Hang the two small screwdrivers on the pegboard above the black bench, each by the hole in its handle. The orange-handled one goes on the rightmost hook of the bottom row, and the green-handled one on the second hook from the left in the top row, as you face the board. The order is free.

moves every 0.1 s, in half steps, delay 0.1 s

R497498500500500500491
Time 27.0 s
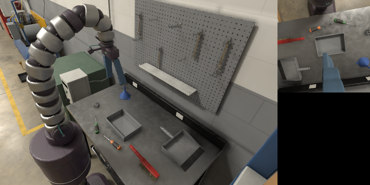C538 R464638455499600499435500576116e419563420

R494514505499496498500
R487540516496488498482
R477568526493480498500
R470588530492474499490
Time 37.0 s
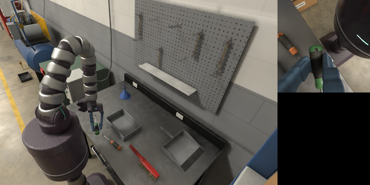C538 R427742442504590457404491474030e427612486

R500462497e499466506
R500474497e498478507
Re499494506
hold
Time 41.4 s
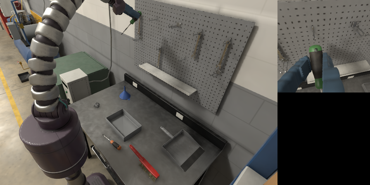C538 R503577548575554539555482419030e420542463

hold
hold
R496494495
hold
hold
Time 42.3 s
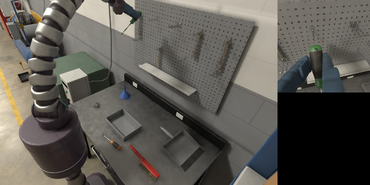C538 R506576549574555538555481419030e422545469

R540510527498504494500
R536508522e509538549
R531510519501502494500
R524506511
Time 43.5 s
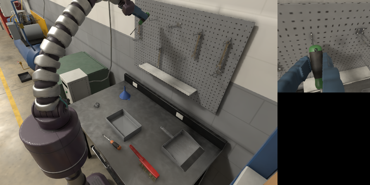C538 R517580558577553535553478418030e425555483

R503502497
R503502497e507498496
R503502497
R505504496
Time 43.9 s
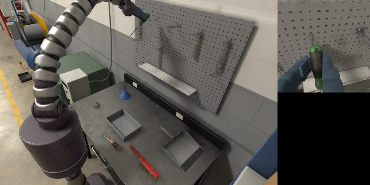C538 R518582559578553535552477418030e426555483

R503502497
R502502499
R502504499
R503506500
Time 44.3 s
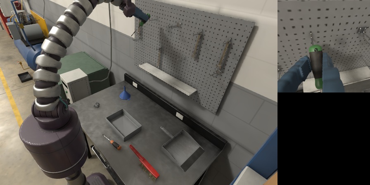C538 R519583559577553535553478418030e426555483

R504506499
R503504497
R502504499
R502506499
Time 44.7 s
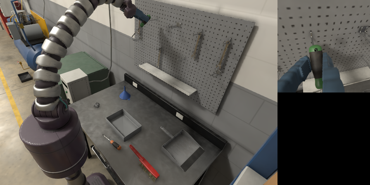C538 R520585560577553535553478418030e427556484

R503506500
R504506499
R503506497
R502506499
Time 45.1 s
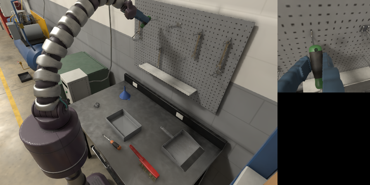C538 R521587561577553535553478418030e428557484

R502506499
R503506497
R503506497
R503504497
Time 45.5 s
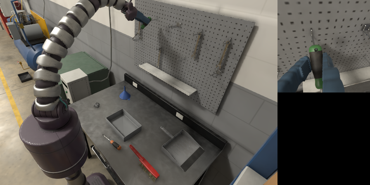C538 R522589561577553535553478418030e428558484

R498496494
hold
R498496494
hold
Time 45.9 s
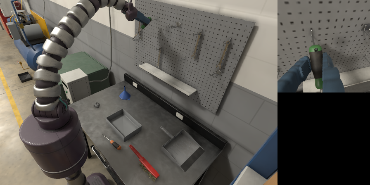C538 R522589561577553535553478418030e428558485

hold
hold
hold
R499498496502500499500
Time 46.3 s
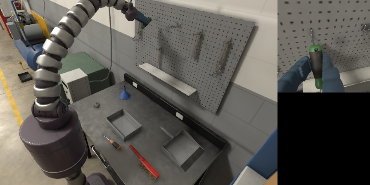C538 R522589561577553535553478418030e428558485

R502500496503500497500
R502502496503500497500
R502502496502498499500
R503502497502500499500
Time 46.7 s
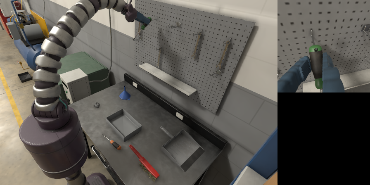C538 R522589562579549538553479418030e429557482

R499496496
hold
hold
hold
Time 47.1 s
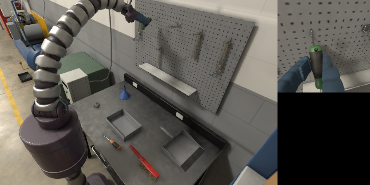C538 R522589562579549537552479417030e429557482

hold
hold
R499498493502500499510
R501496492502500499518
R502496490
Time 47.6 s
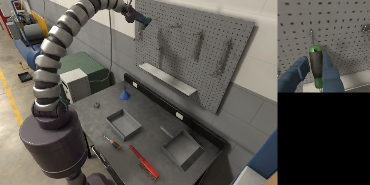C538 R522589561579548537552479417048e429556480

R502498490
hold
R501496494
hold
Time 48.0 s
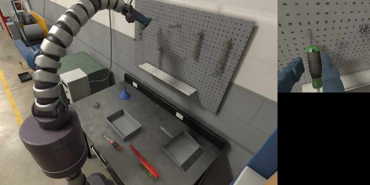C538 R523589560579549537552479417048e429556480

hold
hold
hold
R499498493
hold
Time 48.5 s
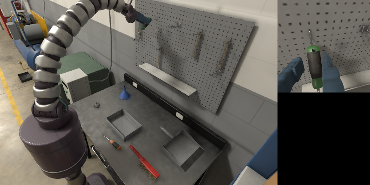C538 R523589560579549537552479417048e429556480

hold
hold
hold
R474482487
R447470473
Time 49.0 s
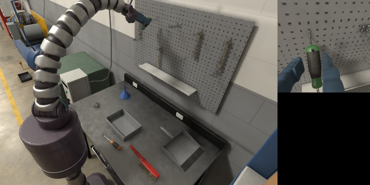C538 R522589560579549537552479417048e428554478

R425462453498500501500
R416468435497500503503
R422488414494500508500
R435514398490502516500
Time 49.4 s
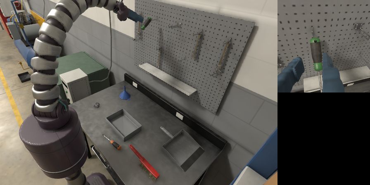C538 R506584550580548538552478418052e419544462

R453534391486502521500
R465550391483502524500e519484422
R479570401487508526500e530498439
R493586413493516526500
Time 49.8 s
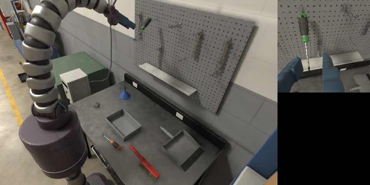C538 R496593528574559533554477419051e420540444

R506598428499522524500
R512608439503526523500
R513612443504526520500
R510606443505526519503
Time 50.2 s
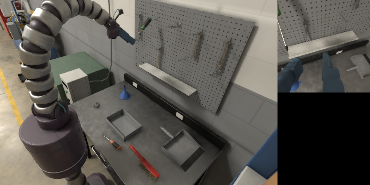C538 R498616513568570523543486411051e425544441

R504606442505524519500
R503604441502524519500
R501608438502524519500e537534501
R499604439504524517500
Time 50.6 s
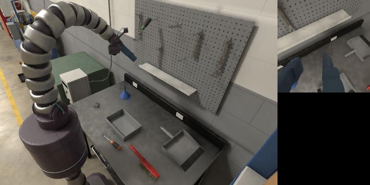C538 R499640500563577513527494404051e430551442

R494602435501522517500
R491604432501522517500
R488604435501522517500
R486604432500524516500
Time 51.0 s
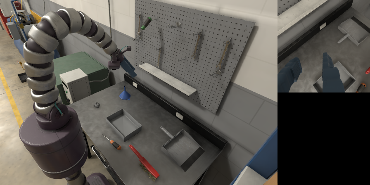C538 R498664486555583505511498401055e435558444

R481600433500526516500
R477600428500526516500
R476600429500526516500
R476594429499524514500
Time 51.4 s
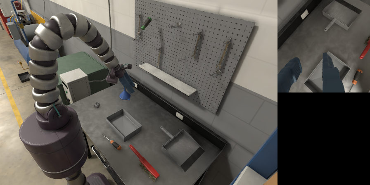C538 R494687471546588495491499400055e440567451

R470594429499524514500
R465594425499526514500
R465592428500528513500
R459592428499528511500
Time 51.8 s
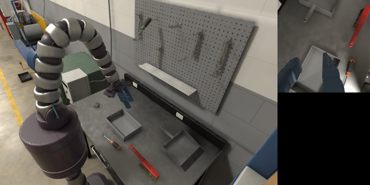C538 R487708456536592486472496404055e443580461

R455590426499528511500
R452588426499528511500
R450586427499528511500
R448586427498528510500
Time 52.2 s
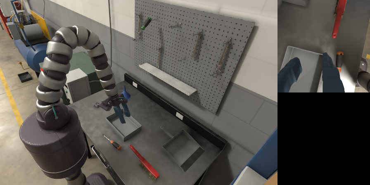C538 R478728440525594477452492413055e442601473

R450578435499526508500
R454574444498522507500e520588512
R464568459499514506500
R474560475499508506500
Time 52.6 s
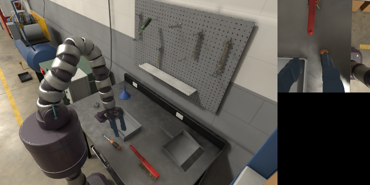C538 R468746427517594471437487423054e442623479

R481548487500504503500
R491534495
R493516498
hold
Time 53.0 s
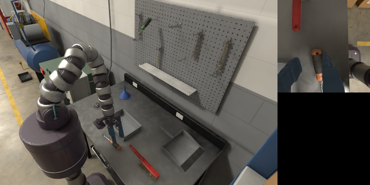C538 R465756425514594470436486425055e440633480

hold
hold
R499498498
hold
R498500501
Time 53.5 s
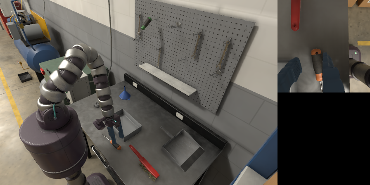C538 R465756425514594470436486425055e440633480

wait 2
R499496498
hold
R499500498502500499493
R497504500
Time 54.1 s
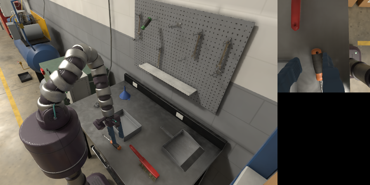C538 R465756425515594471436487425053e440634481

R494506499500500497500
R496508498500502497500
R496508498500502497500
R497508500
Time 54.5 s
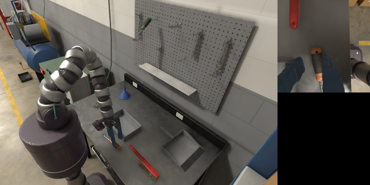C538 R465759425516594471435488425048e437638482

R494508499503500497500e494512502
R494508499
R494508499500500497500e518504500
R496508501500500497500
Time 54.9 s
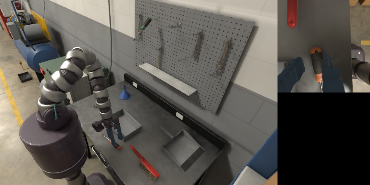C538 R464761426518594472435490425048e437640482

R494508499
R496508498502500499500
R496508498503502497500e525502495
R494508499
